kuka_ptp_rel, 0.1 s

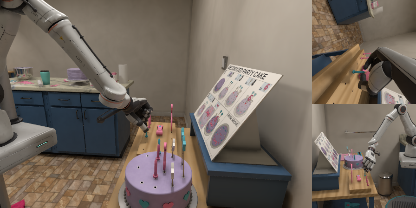R joints -26 24 120 -72 -47 9, 525 399 947, 52 33 -79, -44 89 8, 7, tips 24 46 154, 25 88 157, 9 62 105, -14 57 94, -30 55 84. Torso joints 571. Camera 827 -350 1306, -32 91 -28, 94 33 2

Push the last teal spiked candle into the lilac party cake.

PTP_REL {A1 -0.03, A2 0.36, A3 -0.16, A4 0.02, A5 0.07, A6 -0.10}
GRIP(0.3)
SET_thumb({thumb_x 0.0, thumb_y 2.0, thumb_z 0.0})
SET_index({index_x 0.0, index_y -3.0, index_z 1.0})
